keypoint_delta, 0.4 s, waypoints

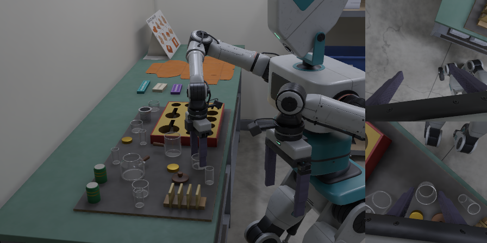R 32 759 1344, 0 100 0, 36 0 -93, 66. L 231 613 887, 0 100 0, -31 0 95, 128. Base. Camera 802, -1 41 91, 100 3 0

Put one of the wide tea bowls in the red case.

R500500500507500483494500517 L500500500 B500500500
